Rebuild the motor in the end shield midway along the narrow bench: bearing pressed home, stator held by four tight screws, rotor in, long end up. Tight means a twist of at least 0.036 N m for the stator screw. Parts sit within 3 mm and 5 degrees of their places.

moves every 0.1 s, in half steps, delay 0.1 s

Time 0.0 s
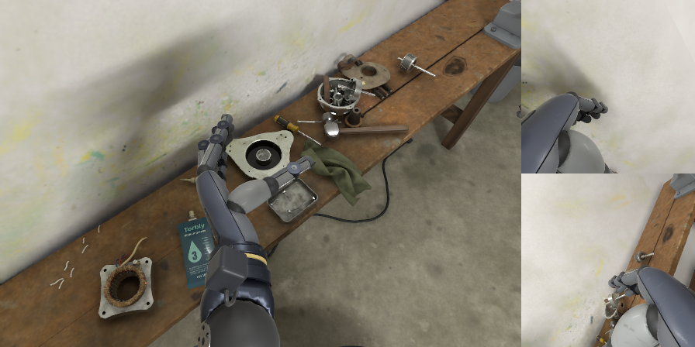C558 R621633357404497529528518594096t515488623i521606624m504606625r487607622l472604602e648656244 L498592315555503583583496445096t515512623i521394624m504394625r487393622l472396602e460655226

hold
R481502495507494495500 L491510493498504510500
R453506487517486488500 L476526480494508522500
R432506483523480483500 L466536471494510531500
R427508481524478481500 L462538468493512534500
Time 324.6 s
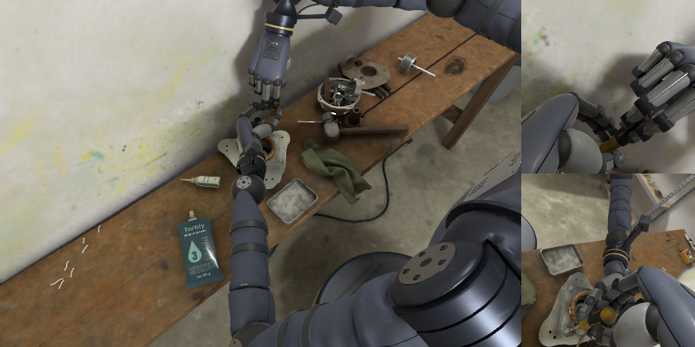C558 R502652394496600506471504404016t515530625i524562626m506560626r490540566l478539560e585604414 L501663394566506574574507433014t515468625i524439625m507439625r489458556l478458551e495659263

Rt500502499i499496499m500499499
Rt500506498i499493498m500498498r500500498l501500498
Rt500509497i499493498m500497498r500500497l501500497
hold
Rr500500497l501500497 Lt501491498i500504499m499505498
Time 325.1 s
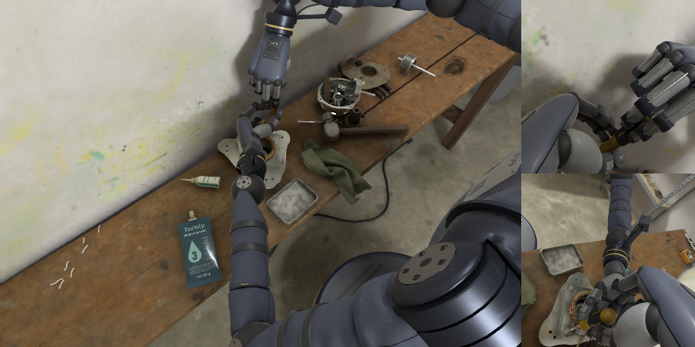C558 R502652394496600506471504404015t515530624i524561626m506559625r490540564l479539558e585604414 L501663394566506574574507433014t515468625i524439625m507439625r489458556l478458551e495659263

Rr500500497 Lt500497499i500501499m500502499
Rl501501497 Lt500501500i500499500m500499500
Rr500500497 Lt500502500i500498500m500498500
Rt501509498m500496499l500500498 Lt500503500i500497500m500497500
Rr500501497l500500498 Lt500504500i500496500m500496500
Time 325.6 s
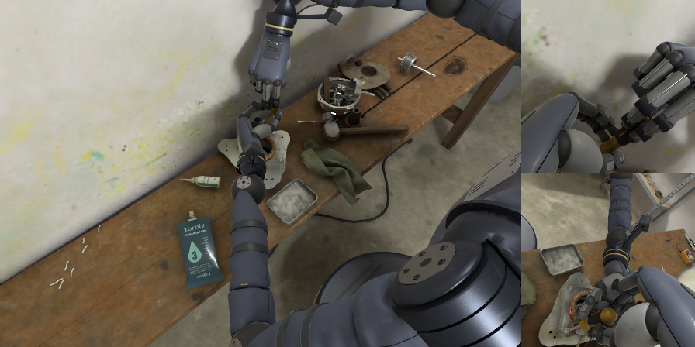C558 R502652394496600506471504404015t515530624i524561625m506559625r490540560l480540554e586604414 L501663394566506574574507433018t515470625i524437625m506437625r489458556l478458551e495659263

Lt500505500i500494500m500494500r500500503l501502502
Lr500501504l501503503
Rt501510498r499501498l500501499 Lr501502507l501502506
Lr500500504l500500504
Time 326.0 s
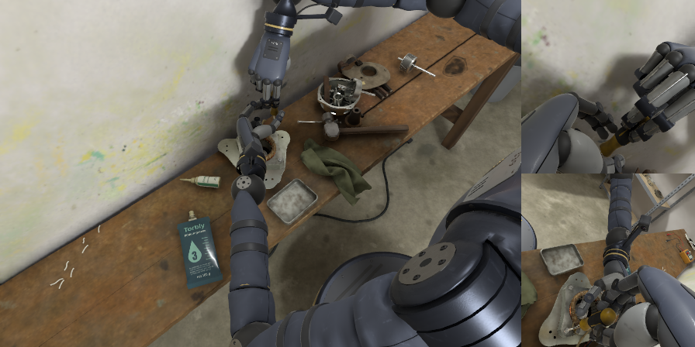C558 R502652394496600506471504404014t515530624i524561625m506559625r490541558l479540552e586604414 L501663394567506574574507433028t515475625i524431625m506431625r490458559l479461554e495659263

Lr500500504l500500503
Lr500500502l500500502
Rr500502499l500501499 Lr500500502
R504500498 Lr500500502l501500502
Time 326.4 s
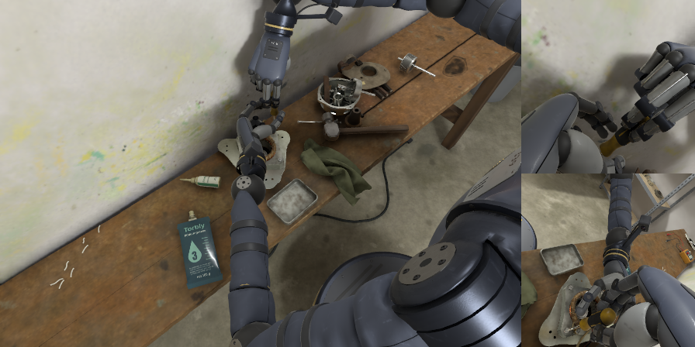C558 R502652394496600506471504404014t515531624i524561625m506559625r490542556l478541551e586604414 L501663394567506574574507433029t515476625i524431625m506431625r490459564l478461558e495659263

R506500498498508501500
R506502499499544503500e546496526 Lr500501501
R505502502498582505500 Lr500501501
R505500502496592506500t502510497m499496498e574480536
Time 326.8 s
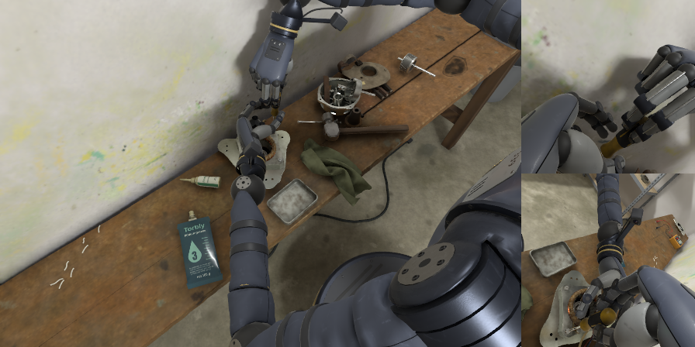C558 R503652394496600506443503418014t515531624i524561625m506559625r490543556l478542551e594603419 L501663394567506574574507433029t515476625i524431625m506431625r490459566l479461559e495659263

R504502500494584507500t502511497i499494499m499495498e559466527
R502502499495578504500
R502502499495576504500i499493498
R503502497497574503500e518496506 Le500498500
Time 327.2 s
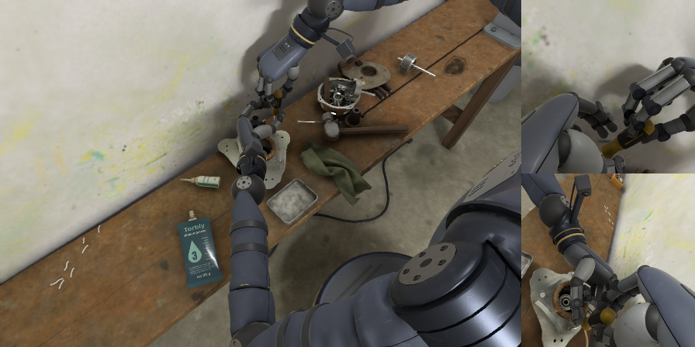C558 R503652394496600506407498464014t515531624i524560626m506559625r490543556l478542551e603595423 L501663394567506574574507433029t515476625i524431625m506431625r490460566l479461560e494659263

R503504497497574503500
R501504497495578504500
R499502498495582504500
R498502496497592503500
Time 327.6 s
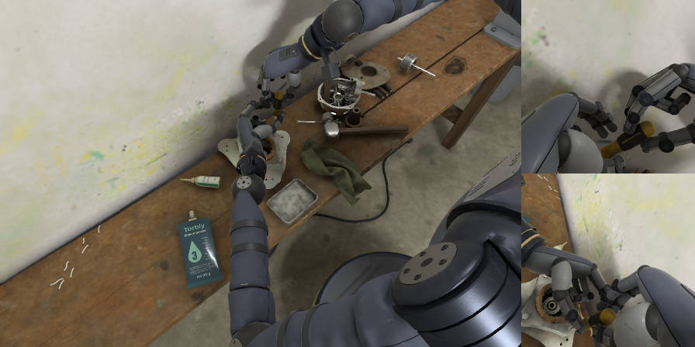C558 R504653394496600505402495520014t515530624i524560626m506559625r490543556l478542551e602598422 L501663394567506574574507433029t515476625i524431625m506431625r490460566l479461560e494659263

R497502497498602505500
R497502497496608506500e421514464
R497502497495610504500
R495502498497610503500
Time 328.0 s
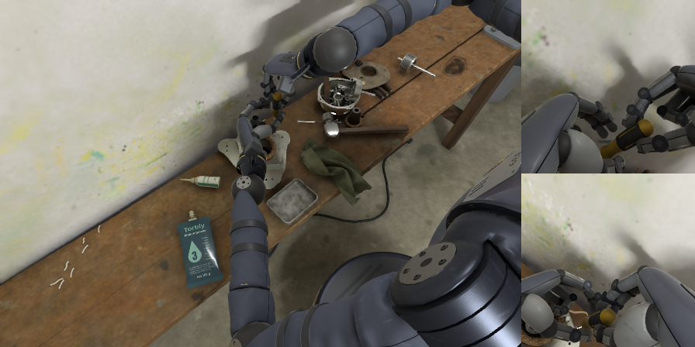C558 R503653393494600505444493583014t515530624i524560626m506559625r490543556l478542551e587601415 L501663394567506574574507433029t515476625i524431625m506431625r490460566l479461560e495659263

R497502497494610502500e413510439
R498502496494610502500e417472438
R497502499494610502500e422452435
R499502503496582502500
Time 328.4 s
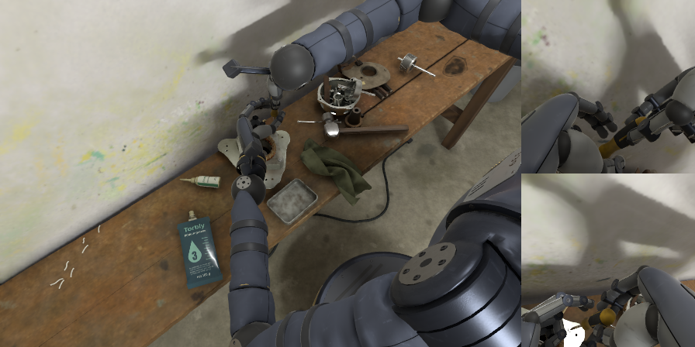C558 R502653393495600505521496598014t515530624i524560626m506559625r490543556l478542551e570598402 L501663394567506574574507433029t515476625i524431625m506431625r490460566l479461560e494659263

R502500506500538500500e481490480
R505500507499510498500
Rt502512496i499494498m500496498
hold
